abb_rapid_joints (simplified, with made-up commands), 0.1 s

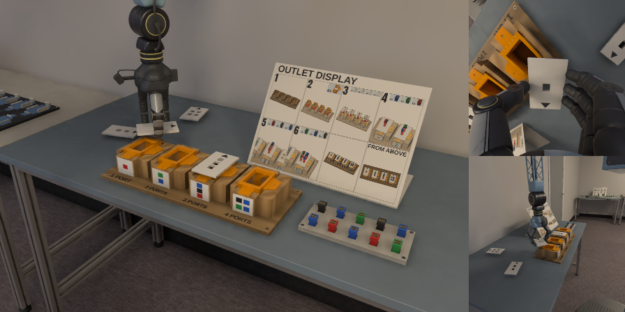R joints -13 67 1 115 26 -2 -70, 548 114 112, 0 -1 -100, 54 84 -1, 65, tips 0 -45 176, 30 43 178, 0 43 178, -30 43 178. Torso joints 853. Camera -120 -791 577, 66 60 -46, 68 -74 1
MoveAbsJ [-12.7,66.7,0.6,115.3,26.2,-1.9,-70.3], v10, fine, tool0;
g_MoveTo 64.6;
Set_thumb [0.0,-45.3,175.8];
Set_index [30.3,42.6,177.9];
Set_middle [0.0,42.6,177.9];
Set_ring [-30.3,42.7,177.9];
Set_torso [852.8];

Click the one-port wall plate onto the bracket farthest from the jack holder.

MoveAbsJ [-12.0,66.2,1.4,119.4,16.3,-5.7,-82.2], v200, fine, tool0;
g_MoveTo 50.0;
Set_thumb [0.0,-31.2,173.8];
Set_index [30.3,34.9,176.9];
Set_middle [0.0,34.8,176.9];
Set_ring [-30.3,35.0,176.9];
Set_torso [851.9];
